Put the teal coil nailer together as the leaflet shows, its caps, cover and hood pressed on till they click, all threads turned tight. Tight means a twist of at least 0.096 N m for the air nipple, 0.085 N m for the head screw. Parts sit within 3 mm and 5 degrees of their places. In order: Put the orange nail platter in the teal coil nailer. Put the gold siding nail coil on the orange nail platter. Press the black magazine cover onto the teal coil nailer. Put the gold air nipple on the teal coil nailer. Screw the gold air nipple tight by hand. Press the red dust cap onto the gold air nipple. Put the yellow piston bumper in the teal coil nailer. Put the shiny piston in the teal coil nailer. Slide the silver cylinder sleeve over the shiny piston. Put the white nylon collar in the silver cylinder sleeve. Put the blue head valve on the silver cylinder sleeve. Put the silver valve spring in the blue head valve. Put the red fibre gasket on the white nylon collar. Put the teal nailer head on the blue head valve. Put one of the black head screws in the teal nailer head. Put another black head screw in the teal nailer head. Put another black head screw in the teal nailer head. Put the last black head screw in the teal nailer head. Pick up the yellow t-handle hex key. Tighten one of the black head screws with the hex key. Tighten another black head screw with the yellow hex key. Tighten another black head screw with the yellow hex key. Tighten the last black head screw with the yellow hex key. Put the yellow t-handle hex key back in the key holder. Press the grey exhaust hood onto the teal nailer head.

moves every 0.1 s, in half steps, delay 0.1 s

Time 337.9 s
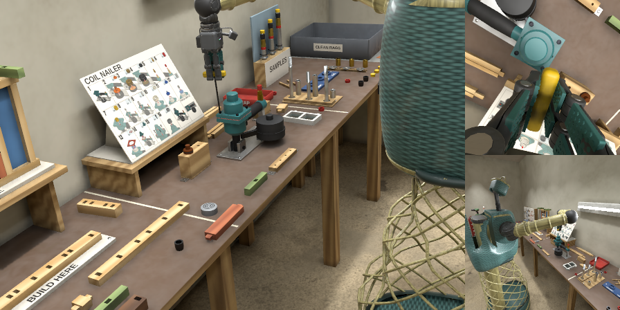C525 R473639710500600500474500404017e576571771

R500506500500512500500
R500504500500526500500
R501500498500532500500
R501502498501538498500
R498502499501562498500e498498499
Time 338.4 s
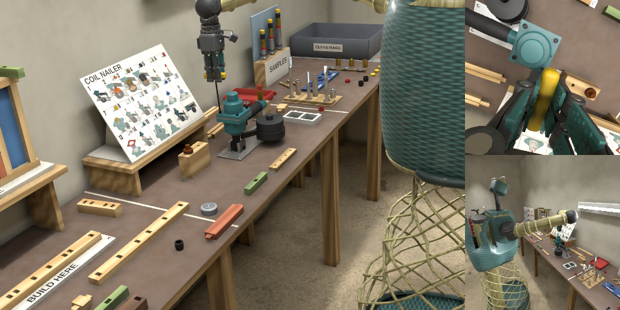C525 R473640710499600500459500409017e576571771

R500502500500588500500
R500502500500602500500
R500502500500604500500
R500502500500606500500
R501502498500606500500
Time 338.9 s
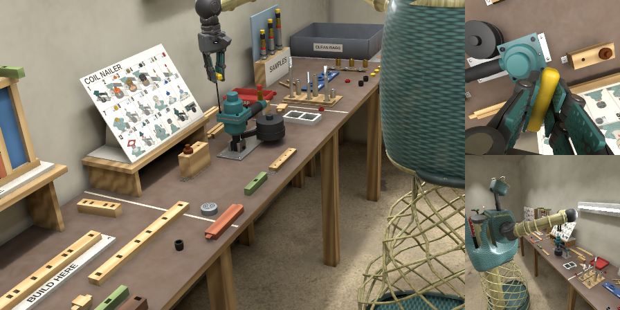C525 R473640710500600500406500465017e576568770

R501502498500604500500e501486496
R501502498500604500500
R500502500500606500500
R501502498500606500500
R499502497500606500500
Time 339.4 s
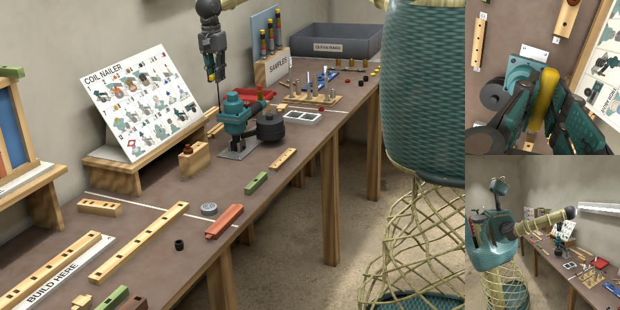C525 R473640710500600500418500558017e576562769

R499502497500606500500
R498502499500606500500e500484493
R500502500500604500500
R500502500500604500500
R500502500502606501500
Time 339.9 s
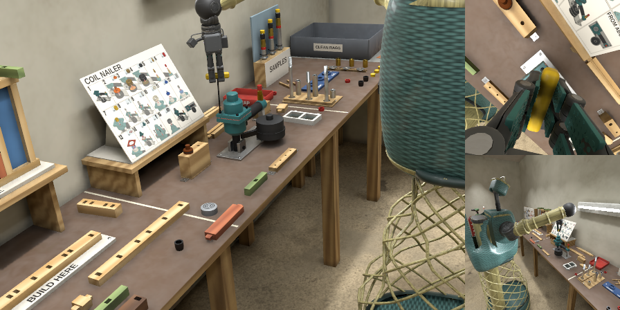C525 R474641709500600500502500600017e576557766

R500502500502606501500
R498502499503604499500
R500502500501604498500
R500502500503606499500e497472483
R500502500503606499500
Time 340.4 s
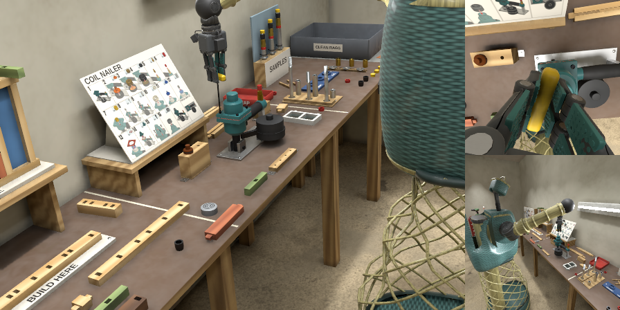C525 R473641709500600499584501554017e576549762

R500502500501604498500
R500504500501604498500
R501504498504604498500
R499504497502606497500
R498504499502598497500
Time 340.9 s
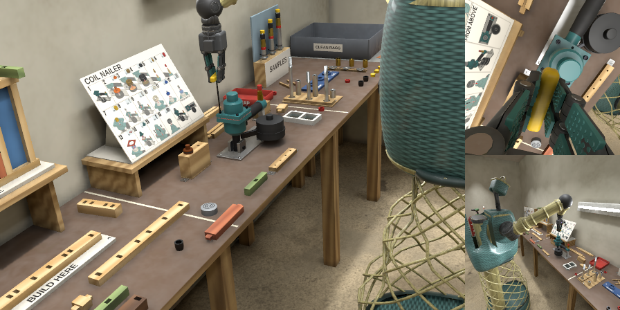C525 R473641709499600499592501461017e576540757

R500504500501562498500
hold
R500504500501504498500
hold
hold
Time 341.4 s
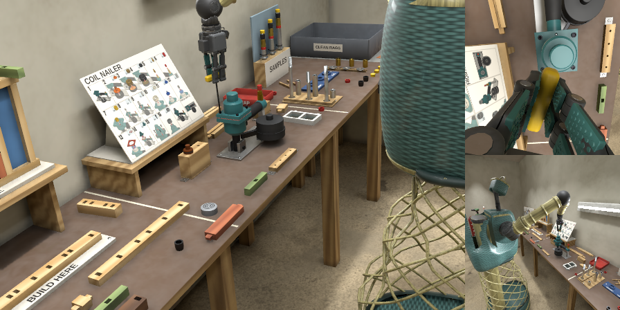C525 R473641709499600499563500423017e575535752

R501494498503494499500
R503488499501484498500
R503488499500448500500
R501494498500410500500
R500498500500392500500e504544534
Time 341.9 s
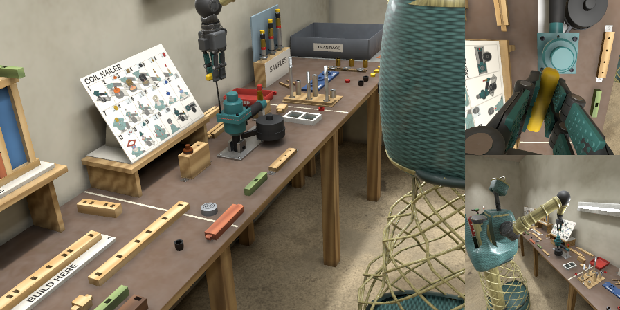C525 R473639709500600500576500434017e575536754

R498500499500390500500
R500500500499392502500
R501498498499392502500
R500498500500392500500
R500500500502394501500
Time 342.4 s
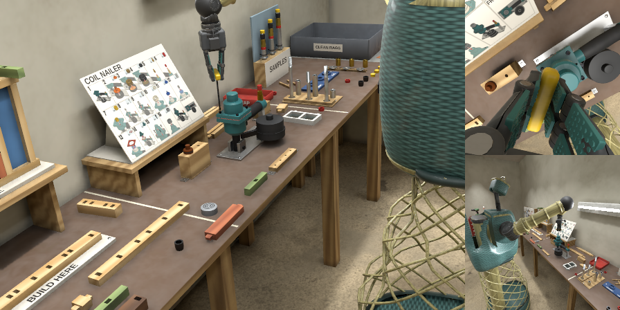C525 R474639709500600500596500529017e576546761

R500500500500396500500
R500500500499396502500
R500500500499396502500e501534517
R498500499500396500500
R498500499500396500500
